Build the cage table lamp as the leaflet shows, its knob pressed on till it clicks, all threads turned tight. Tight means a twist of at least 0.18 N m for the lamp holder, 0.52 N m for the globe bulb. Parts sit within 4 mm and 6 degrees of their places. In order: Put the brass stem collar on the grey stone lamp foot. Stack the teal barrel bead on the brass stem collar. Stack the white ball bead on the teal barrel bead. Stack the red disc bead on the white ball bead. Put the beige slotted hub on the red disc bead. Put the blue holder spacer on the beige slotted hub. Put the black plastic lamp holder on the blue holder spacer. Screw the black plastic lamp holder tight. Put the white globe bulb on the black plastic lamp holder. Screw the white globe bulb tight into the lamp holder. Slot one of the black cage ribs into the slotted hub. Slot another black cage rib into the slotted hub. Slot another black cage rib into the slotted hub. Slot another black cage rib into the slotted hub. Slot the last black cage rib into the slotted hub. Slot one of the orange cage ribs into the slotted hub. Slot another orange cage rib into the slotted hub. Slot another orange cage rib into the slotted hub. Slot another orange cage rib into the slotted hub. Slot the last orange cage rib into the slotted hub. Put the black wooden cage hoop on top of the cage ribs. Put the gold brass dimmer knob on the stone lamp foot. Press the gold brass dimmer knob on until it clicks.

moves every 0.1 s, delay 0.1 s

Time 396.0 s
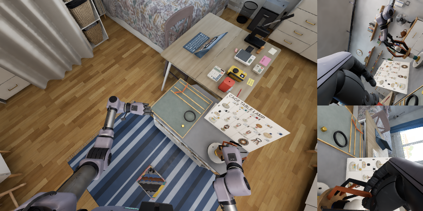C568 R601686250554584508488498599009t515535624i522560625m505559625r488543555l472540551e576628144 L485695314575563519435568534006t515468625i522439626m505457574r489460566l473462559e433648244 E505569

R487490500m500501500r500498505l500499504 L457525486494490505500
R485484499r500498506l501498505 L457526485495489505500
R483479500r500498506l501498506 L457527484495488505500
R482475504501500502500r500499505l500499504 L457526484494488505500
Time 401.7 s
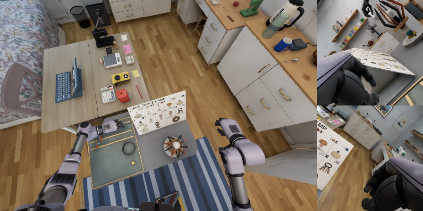C568 R581664283508598518491483598011t515534624i522560625m505560625r489540566l473538559e580642173 L427722295542585532415549479006t515468625i522439626m505457574r489460566l473462559e398642217 E505569

L455506484494489509500
L455506484494488509500
L455507484494487510500
L456509484495486511500
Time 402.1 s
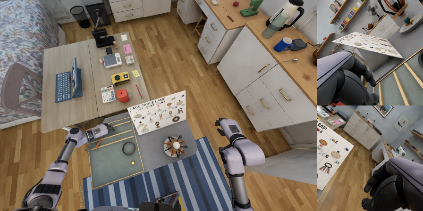C568 R581664283508598518491483598011t515534624i522560625m505560625r489540566l473538559e580642172 L407725288525592529415535461006t515468625i522439626m505457574r489460566l473462559e388635209 E505569

L456512484496485512500
L460515486497485512500
L467518491499487511500
L479520497500491508500
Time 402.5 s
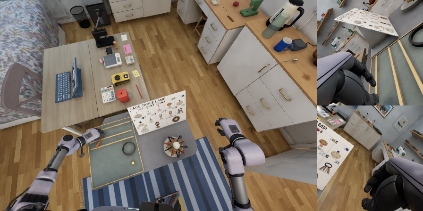C568 R581664283508598518491483598011t515534624i522560625m505560625r489540566l473538559e580642173 L388730282504597526421519441006t515468625i522439626m505457574r489460566l473462559e383630203 E505569

L490519501500495505500
L497513502
hold
hold
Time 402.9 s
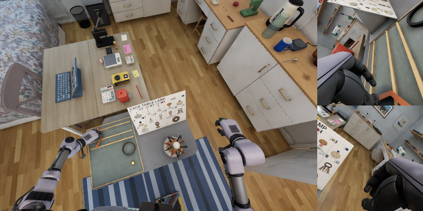C568 R581664283508598518491483598011t515534624i522560625m505560625r489540566l473538559e580642173 L381737281494596526426512434006t515468625i522439626m505457574r489460566l473462559e386633205 E505569

hold
L499506500
L497513500499499500500
L497515502
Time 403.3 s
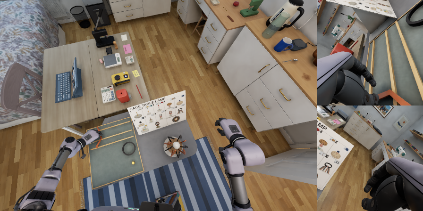C568 R581664283508598518491483598011t515534624i522560625m505560625r489540566l473538559e580642173 L381738281493596526425512435006t515468625i522439626m505457574r489460566l473462559e387634206 E505569

L498513502500500500500
L499511502
L500508502t500498500i499503500
Lt500495500i499507500
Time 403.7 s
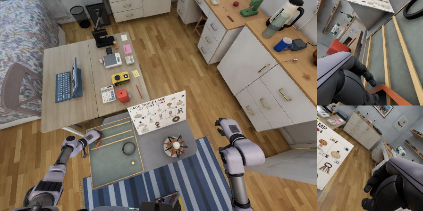C568 R581664283508598518491483598011t515534624i522560625m505560625r489540566l473538559e580642173 L380744282493597525426512434006t515468625i522439626m505457574r489460566l473462559e390637213 E505569

Lt500495500
Lt500494499i499508499
Lt501496499i500505498
Lt501492497i499510496m500500498r500500498l500500499
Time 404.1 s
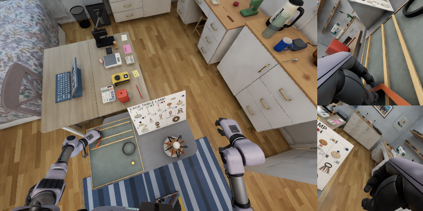C568 R581664283508598518491483598011t515534624i522560625m505560625r489540566l473538559e580642173 L380745282493597525426512434000t514465625i521443627m505457574r489460566l473462559e391637215 E505569

Lt502487495i499514494m500500497r500500497l500500497
Lt502486495i499514494m500500497
Lt503486495m500500497r500500497
Lt504487496m500500497r500500497l500500498
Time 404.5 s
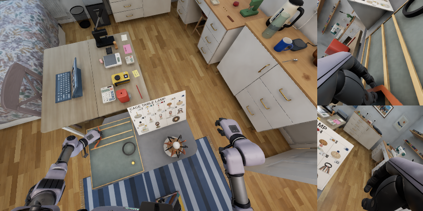C568 R581664283508598518491483598011t515534624i522560625m505560625r489540566l473538559e580642173 L380745282493597525426512434000t513464624i521445626m505456571r489460563l473462557e391637215 E505569

Lm500500497l500500498
Lm500500497r500500497l500500498
Lm500500497l500499498
hold
